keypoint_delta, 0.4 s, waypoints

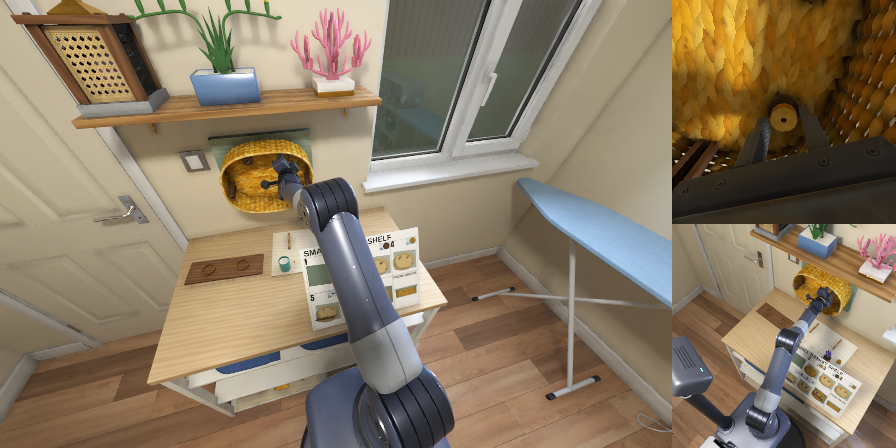R -205 418 825, -25 -1 97, -45 -88 -13, 38. Base. Head -14 43. Camera 810, 0 68 73, 100 0 0

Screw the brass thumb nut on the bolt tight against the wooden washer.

R500499500483467495518535505 B500500500 E499500
